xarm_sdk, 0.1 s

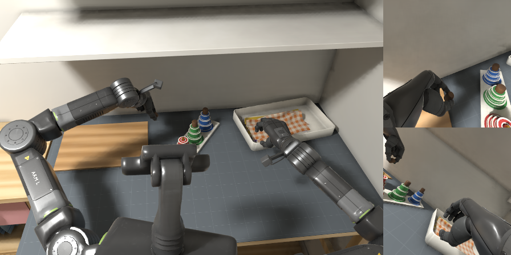R 627 -197 107, 54 30 -79, 69 38 61, 30, tips 15 24 124, 21 69 125, 4 69 125, -13 70 122, -28 72 109. L 645 190 126, 11 -33 -94, -95 -32 0, 7, tips 15 -31 124, 15 -61 125, 7 -45 62, -10 -43 56, -22 -42 51. Base. Camera -198 -105 855, 73 14 -67, 19 -98 1
right.set_servo_cartesian([626.5, -197.0, 107.2, 142.1, -0.2, 118.7])
right.set_gripper_position(269)
right.move_thumb(15.0, 24.1, 124.2)
right.move_index(21.2, 69.5, 125.4)
right.move_middle(3.9, 69.5, 124.9)
right.move_ring(-12.5, 70.2, 122.0)
right.move_little(-27.9, 71.6, 109.4)
left.set_servo_cartesian([645.1, 190.4, 126.1, -180.0, -20.1, -71.3])
left.set_gripper_position(61)
left.move_thumb(15.1, -31.0, 124.0)
left.move_index(15.4, -60.7, 125.5)
left.move_middle(6.7, -45.1, 62.4)
left.move_ring(-10.1, -42.5, 55.7)
left.move_little(-21.9, -41.6, 50.9)
base.move(0.0, 0.0, 0.0)

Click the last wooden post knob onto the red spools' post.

right.set_servo_cartesian([626.3, -197.1, 106.6, 142.2, -0.2, 118.7])
right.set_gripper_position(268)
right.move_thumb(15.0, 24.2, 124.2)
right.move_index(21.3, 70.1, 125.4)
right.move_middle(3.9, 69.5, 124.7)
right.move_ring(-12.6, 70.4, 122.0)
right.move_little(-27.8, 71.6, 109.4)
left.set_servo_cartesian([635.6, 181.9, 125.9, -180.1, -28.1, -71.2])
left.set_gripper_position(0)
left.move_thumb(18.0, -56.0, 114.2)
left.move_index(20.3, -35.5, 114.3)
left.move_middle(6.7, -45.0, 62.9)
left.move_ring(-10.2, -42.8, 55.4)
left.move_little(-21.4, -41.1, 51.3)
